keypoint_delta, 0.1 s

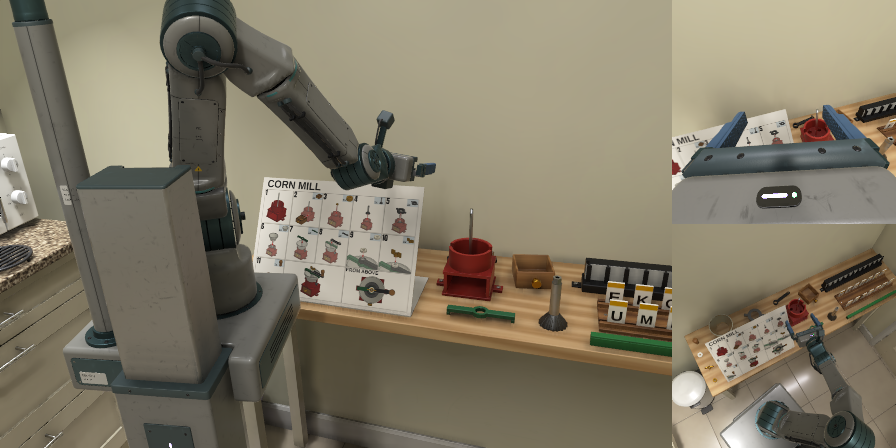R 117 362 1147, 46 26 85, 87 8 -49, 110. Base. Camera 727, -3 39 92, 100 6 0

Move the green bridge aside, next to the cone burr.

hold
